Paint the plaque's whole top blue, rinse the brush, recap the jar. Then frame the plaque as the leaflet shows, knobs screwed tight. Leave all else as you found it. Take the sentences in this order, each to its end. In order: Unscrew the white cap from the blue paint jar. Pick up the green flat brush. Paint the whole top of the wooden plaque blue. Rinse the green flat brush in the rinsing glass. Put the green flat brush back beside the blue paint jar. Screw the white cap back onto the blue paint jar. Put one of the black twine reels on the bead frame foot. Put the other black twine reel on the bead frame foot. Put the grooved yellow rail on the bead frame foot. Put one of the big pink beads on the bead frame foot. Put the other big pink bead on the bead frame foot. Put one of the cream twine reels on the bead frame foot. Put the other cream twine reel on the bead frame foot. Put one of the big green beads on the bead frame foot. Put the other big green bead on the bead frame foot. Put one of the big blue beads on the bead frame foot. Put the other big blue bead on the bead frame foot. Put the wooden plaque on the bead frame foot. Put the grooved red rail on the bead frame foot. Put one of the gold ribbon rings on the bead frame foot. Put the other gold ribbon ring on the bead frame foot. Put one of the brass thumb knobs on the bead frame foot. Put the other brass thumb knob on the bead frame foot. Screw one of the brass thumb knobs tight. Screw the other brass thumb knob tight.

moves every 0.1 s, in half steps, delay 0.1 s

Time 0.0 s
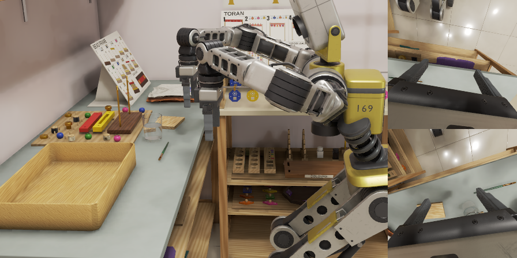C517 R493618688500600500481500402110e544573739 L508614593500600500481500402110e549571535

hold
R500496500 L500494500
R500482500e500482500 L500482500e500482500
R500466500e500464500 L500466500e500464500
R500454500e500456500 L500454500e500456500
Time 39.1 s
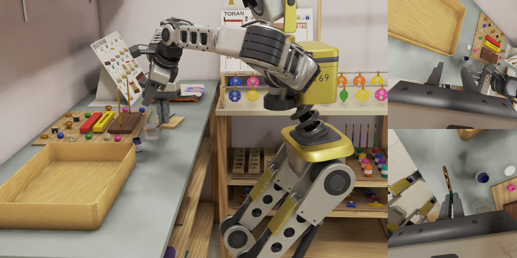C517 R472623650505600495407506537006e479563724 L464592609459581541502456590043e533547531

R494494497493536493500e506496514 L508500541529492483500
R491494497493536493500 L508498541531492485496e493512502
R491494497493536493500 L507498539532492483500
R493494499493536493500 L506498541531492485497
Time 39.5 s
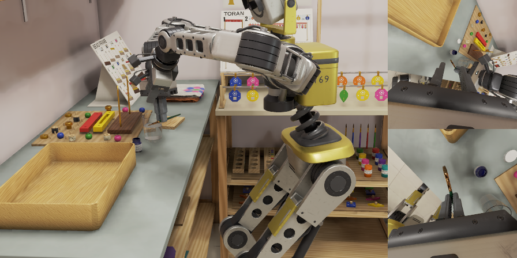C517 R470622650508599487424514563006e480563727 L466592619466574559487435575032e531550532

R493496499494534492500 L507498539529490483500
R493494499494534492500 L507498537528492485500
R493494499494536492500 L505498527521494489500
R491494497494536492500 L503498517515496492500
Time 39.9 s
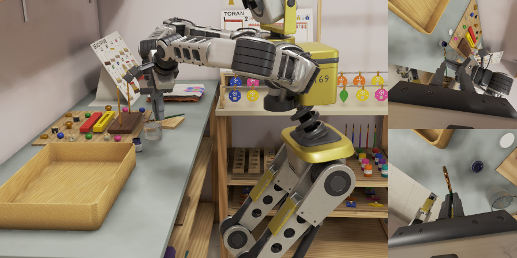C517 R469621649509598481442521578006e481563730 L467591625469566569477425562032e529553532

R493494499494534489500 L502498510
R494494497495534487500 L500502503501500499497
R494494497497534486500 L500500500500500500497
R493494499498532485500
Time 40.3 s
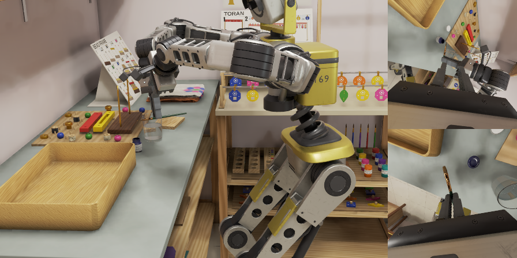C517 R467619649513596475467528590006e482564732 L467591627470564571475423559029e529554532

R493494499497532486500 L500500500
R493494499495534485500
R493494499495534485500
R493494499497534486500
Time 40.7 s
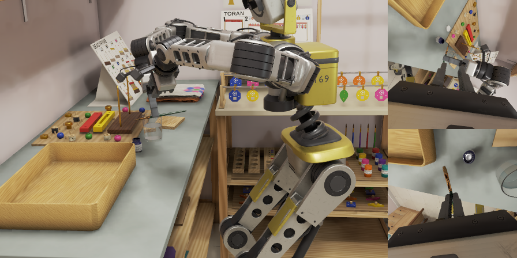C517 R466618649516593468495533594006e482565734 L467591627470564571475423559029e529554532

R493494499497532486500
R491494497497532486500
R491494497498534485500e504494507
R493494499497534483500
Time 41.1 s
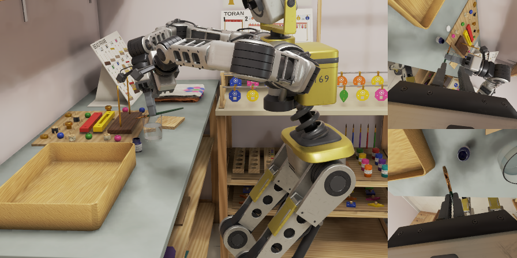C517 R464617648518591462523534591006e483565735 L467591627470564571475423559029e529554532

R493492499497532483500
R493492499499530480500
R493492499501530479500
R494494497499530477500
